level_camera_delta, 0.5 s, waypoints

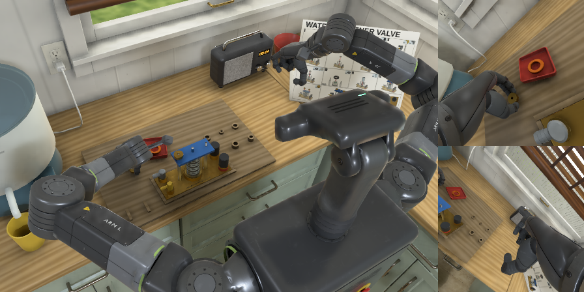R 227 690 865, 0 100 0, -67 0 75, 31, tips 16 15 107, 16 78 108, 6 44 74, -10 40 66, -21 39 60. L -226 966 737, 0 100 0, 52 0 -85, 21, tips 15 -29 124, 23 -64 125, 7 -65 125, -10 -40 61, -21 -40 55. Base. Camera 994, 3 75 66, 100 -5 0

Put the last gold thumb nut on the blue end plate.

R500500500500500500499t500501500i500499500m500500500r500500499l500500500 L504449500501480500485t501490497i499505499m500505498r500500497l500500498 B500500500
